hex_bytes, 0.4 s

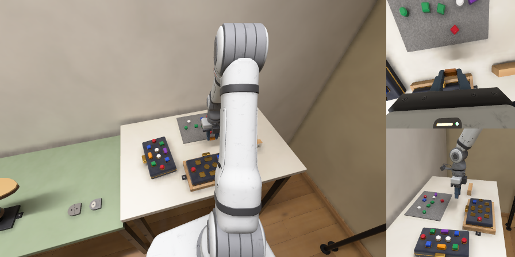R 96 687 585, 0 100 1, 99 -1 17, 31. Base. Camera 778, 0 73 68, 100 0 0

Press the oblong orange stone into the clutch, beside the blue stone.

4AB68180D7FD7FE73BFFA800800800
